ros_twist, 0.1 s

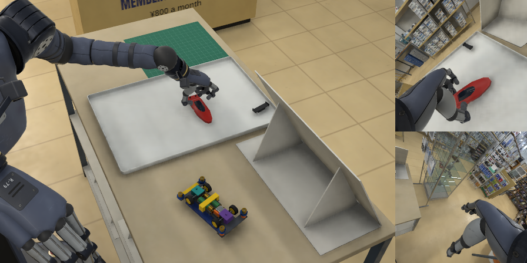R 472 -189 468, 0 0 -100, 100 0 0, 96, tips 15 -12 123, 21 106 124, 4 106 125, -13 107 122, -28 104 102. L 312 617 25, 0 0 -100, -65 -76 0, 30, tips 16 -16 107, 16 -79 108, 6 -43 74, -10 -40 66, -22 -39 59. Base. Camera 789 -417 1010, -30 65 -70, 91 42 0

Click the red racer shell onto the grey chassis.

right_twist: {linear: {x: 0.000, y: 0.000, z: 0.000}, angular: {x: 0.00, y: 0.00, z: 0.00}}
right_gripper: {position: 0.096}
right_thumb: {thumb_x: 0.000, thumb_y: 0.000, thumb_z: 0.000}
right_index: {index_x: 0.000, index_y: 0.000, index_z: 0.000}
right_middle: {middle_x: 0.000, middle_y: 0.000, middle_z: 0.000}
right_ring: {ring_x: 0.000, ring_y: 0.000, ring_z: 0.000}
right_little: {little_x: 0.000, little_y: 0.000, little_z: 0.000}
left_twist: {linear: {x: -0.002, y: 0.007, z: -0.062}, angular: {x: 0.00, y: 0.00, z: 0.00}}
left_gripper: {position: 0.030}
left_thumb: {thumb_x: 0.000, thumb_y: 0.000, thumb_z: 0.000}
left_index: {index_x: 0.000, index_y: 0.000, index_z: 0.000}
left_middle: {middle_x: 0.000, middle_y: 0.000, middle_z: 0.000}
left_ring: {ring_x: 0.000, ring_y: 0.000, ring_z: 0.000}
left_little: {little_x: 0.000, little_y: 0.000, little_z: 0.000}
cmd_vel: {linear: {x: 0.000, y: 0.000}, angular: {z: 0.00}}
